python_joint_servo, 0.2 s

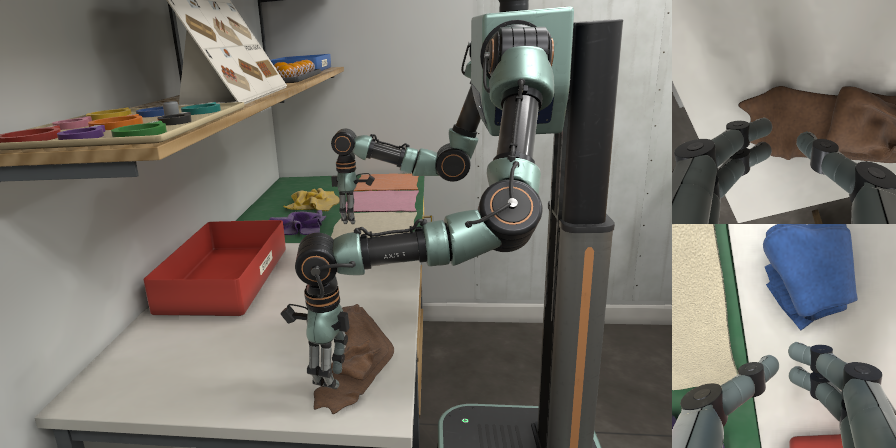R joints 13 1 95 1 -108 -89, 485 -240 104, 0 0 -100, 1 100 0, 8, tips 0 -13 145, 12 12 147, -12 11 146. L joints 3 42 79 46 -87 67, 420 491 52, -2 -8 -100, -26 -96 8, 21, tips 0 20 145, 12 -18 147, -12 -18 147. Torso joints 802. Base. Camera 236 1326 630, 17 -93 -32, -98 -16 -7
right.servo_j([0.235, 0.010, 1.661, 0.010, -1.893, -1.559])
right.gripper.move(0.008)
right.move_thumb(0.000, -0.013, 0.145)
right.move_index(0.012, 0.012, 0.147)
right.move_middle(-0.012, 0.011, 0.146)
left.servo_j([0.060, 0.726, 1.386, 0.802, -1.521, 1.176])
left.gripper.move(0.021)
left.move_thumb(0.000, 0.020, 0.145)
left.move_index(0.012, -0.018, 0.147)
left.move_middle(-0.012, -0.018, 0.147)
torso.move(0.802)
base.move(0.000, 0.000, 0.000)

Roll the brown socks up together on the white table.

right.move_thumb(0.000, -0.014, 0.146)
right.move_index(0.012, 0.012, 0.146)
left.servo_j([0.083, 0.684, 1.318, 0.751, -1.484, 1.120])
